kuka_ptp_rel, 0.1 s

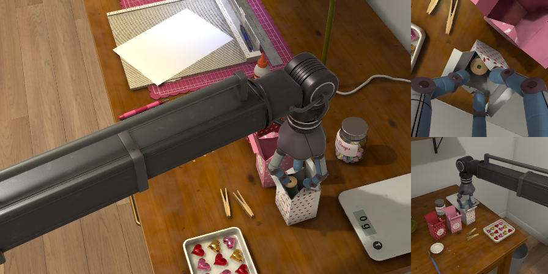R joints -57 199 187 0 -90 9, 498 694 124, 0 0 -100, 67 74 0, 31, tips 0 -24 147, 21 12 147, -21 12 147. Torso joints 640. Camera 695 34 1005, -34 57 -75, 88 48 -4

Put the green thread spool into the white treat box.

GRIP(32.0)
